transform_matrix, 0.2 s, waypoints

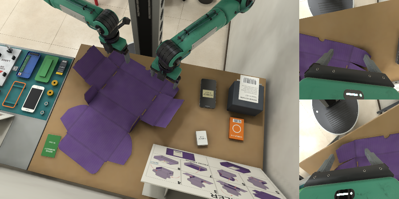R 296 -10 39, 1 6 -100, 27 96 6, 100. L 360 225 38, -1 -5 -100, 27 96 -5, 100. Base. Camera 790 302 876, -36 -12 -93, -28 96 -2
right matrix: -0.963 0.270 0.015 0.296 0.270 0.961 0.060 -0.010 0.002 0.062 -0.998 0.039; gripper: 0.100
left matrix: -0.963 0.270 -0.010 0.360 0.270 0.962 -0.050 0.225 -0.004 -0.051 -0.999 0.038; gripper: 0.100
base: 0.000 0.000 0.000

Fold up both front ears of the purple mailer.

right matrix: -0.963 0.270 0.016 0.291 0.270 0.962 0.044 -0.025 -0.003 0.046 -0.999 0.021
left matrix: -0.963 0.270 -0.005 0.363 0.270 0.962 -0.034 0.240 -0.004 -0.034 -0.999 0.021
